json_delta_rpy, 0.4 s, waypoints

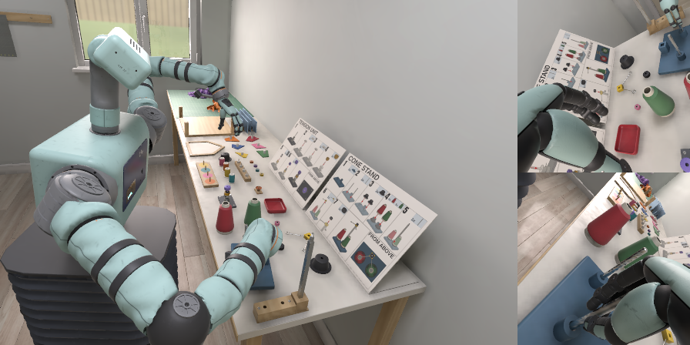R 418 -65 83, 0 8 -100, -12 99 8, 5, tips 13 30 104, 20 47 106, 5 47 105. L 330 364 315, 0 0 -100, -81 59 0, 72, tips 13 3 104, 20 -81 105, 6 -81 105. Base. Camera 376 -724 701, 7 89 -46, 100 -3 8

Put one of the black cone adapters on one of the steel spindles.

{"right": {"position": {"x": 0.5, "y": -0.6, "z": 35.8}, "rotation": {"roll": -0.1, "pitch": 0.0, "yaw": -0.3}, "grip": 0.28, "thumb": {"thumb_x": -0.1, "thumb_y": -7.7, "thumb_z": 1.1}, "index": {"index_x": 0.1, "index_y": 9.7, "index_z": -0.5}, "middle": {"middle_x": -0.3, "middle_y": 9.6, "middle_z": 0.2}}, "left": {"position": {"x": -3.8, "y": 62.9, "z": -35.1}, "rotation": {"roll": 0.3, "pitch": -0.2, "yaw": 17.2}, "grip": 0.84, "thumb": {"thumb_x": 0.1, "thumb_y": -2.3, "thumb_z": 0.2}, "index": {"index_x": 0.0, "index_y": 2.2, "index_z": 0.0}, "middle": {"middle_x": 0.0, "middle_y": 2.6, "middle_z": 0.0}}}
